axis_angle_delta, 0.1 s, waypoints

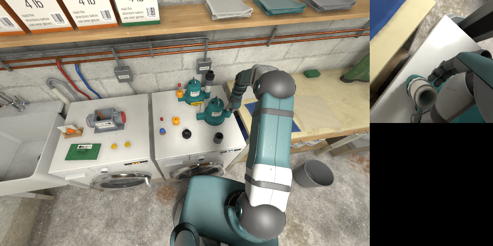R 683 51 141, 57 19 -80, -76 -26 -60, 62, tips 15 8 125, 21 86 126, 4 85 126. Base. Head 15 58. Camera 7 191 879, 51 14 -85, 26 -97 0

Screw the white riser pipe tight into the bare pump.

position: 0.3 -0.3 0.0; rotation: 0.00 0.00 1.00 25.8; gripper: 6.2; thumb: 0.0 0.0 0.0; index: 0.0 0.0 0.0; middle: 0.0 0.1 0.0
base: 0.0 0.0 0.0
head: -0.1 -0.1
